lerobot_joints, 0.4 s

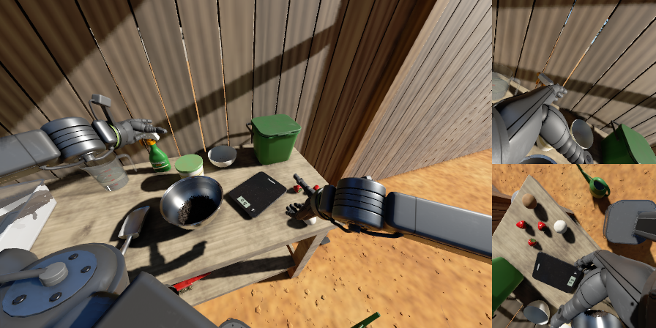R joints 89 30 -89 126 -120 66 53, 456 54 222, 63 73 -26, -17 -20 -96, 81, tips 13 -10 103, 18 89 104, 3 90 105, -10 90 102, -24 88 86. L joints 71 127 -68 136 -129 32 -36, 402 471 348, 86 -38 -34, -34 -92 19, 81, tips 13 31 89, 18 -110 90, 3 -111 91, -11 -111 88, -26 -105 69. Torso joints 784. Camera 127 41 583, 67 35 -65, 46 -89 0
{"right_j1.pos": 89.2, "right_j2.pos": 30.4, "right_j3.pos": -89.4, "right_j4.pos": 125.9, "right_j5.pos": -119.8, "right_j6.pos": 65.6, "right_j7.pos": 53.0, "right_grip.pos": 100, "right_thumb_x.pos": 12.6, "right_thumb_y.pos": -10.4, "right_thumb_z.pos": 103.3, "right_index_x.pos": 17.7, "right_index_y.pos": 89.0, "right_index_z.pos": 104.3, "right_middle_x.pos": 3.4, "right_middle_y.pos": 89.7, "right_middle_z.pos": 105.3, "right_ring_x.pos": -10.5, "right_ring_y.pos": 89.9, "right_ring_z.pos": 102.2, "right_little_x.pos": -23.6, "right_little_y.pos": 87.9, "right_little_z.pos": 85.7, "left_j1.pos": 70.7, "left_j2.pos": 126.9, "left_j3.pos": -67.8, "left_j4.pos": 135.6, "left_j5.pos": -128.6, "left_j6.pos": 31.5, "left_j7.pos": -35.8, "left_grip.pos": 100, "left_thumb_x.pos": 12.8, "left_thumb_y.pos": 31.4, "left_thumb_z.pos": 89.0, "left_index_x.pos": 17.6, "left_index_y.pos": -109.8, "left_index_z.pos": 89.8, "left_middle_x.pos": 3.2, "left_middle_y.pos": -110.5, "left_middle_z.pos": 90.7, "left_ring_x.pos": -10.7, "left_ring_y.pos": -111.0, "left_ring_z.pos": 88.1, "left_little_x.pos": -26.0, "left_little_y.pos": -105.4, "left_little_z.pos": 69.4, "t1.pos": 784.2}

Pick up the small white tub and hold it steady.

{"right_j1.pos": 89.2, "right_j2.pos": 30.4, "right_j3.pos": -89.5, "right_j4.pos": 125.9, "right_j5.pos": -119.9, "right_j6.pos": 65.6, "right_j7.pos": 53.0, "right_grip.pos": 100, "right_thumb_x.pos": 12.5, "right_thumb_y.pos": -10.3, "right_thumb_z.pos": 103.3, "right_index_x.pos": 17.8, "right_index_y.pos": 89.0, "right_index_z.pos": 104.3, "right_middle_x.pos": 3.3, "right_middle_y.pos": 89.6, "right_middle_z.pos": 105.3, "right_ring_x.pos": -10.6, "right_ring_y.pos": 89.9, "right_ring_z.pos": 102.2, "right_little_x.pos": -23.6, "right_little_y.pos": 87.8, "right_little_z.pos": 85.8, "left_j1.pos": 75.2, "left_j2.pos": 115.5, "left_j3.pos": -93.5, "left_j4.pos": 111.7, "left_j5.pos": -141.8, "left_j6.pos": -6.1, "left_j7.pos": -42.3, "left_grip.pos": 100, "left_thumb_x.pos": 12.0, "left_thumb_y.pos": 31.0, "left_thumb_z.pos": 89.4, "left_index_x.pos": 17.6, "left_index_y.pos": -110.0, "left_index_z.pos": 90.1, "left_middle_x.pos": 3.2, "left_middle_y.pos": -111.0, "left_middle_z.pos": 90.7, "left_ring_x.pos": -10.6, "left_ring_y.pos": -110.5, "left_ring_z.pos": 88.3, "left_little_x.pos": -25.8, "left_little_y.pos": -105.3, "left_little_z.pos": 69.9, "t1.pos": 784.2}
